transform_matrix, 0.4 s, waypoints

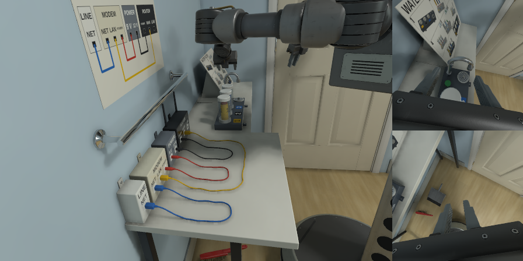R 516 -382 197, 31 -9 -95, -27 -96 0, 24. L 692 -32 241, 43 -62 -66, -83 -56 -1, 70. Camera -112 928 528, 67 -59 -45, -69 -72 -10
right matrix: 0.910 -0.268 0.315 0.516 -0.253 -0.963 -0.088 -0.382 0.327 0.000 -0.945 0.197; gripper: 0.024
left matrix: 0.359 -0.831 0.425 0.692 -0.549 -0.557 -0.623 -0.032 0.755 -0.010 -0.656 0.241; gripper: 0.070

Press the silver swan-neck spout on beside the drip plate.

right matrix: 0.911 -0.268 0.315 0.516 -0.253 -0.963 -0.088 -0.381 0.327 0.001 -0.945 0.197
left matrix: 0.361 -0.832 0.421 0.687 -0.550 -0.555 -0.624 -0.028 0.753 -0.006 -0.658 0.251
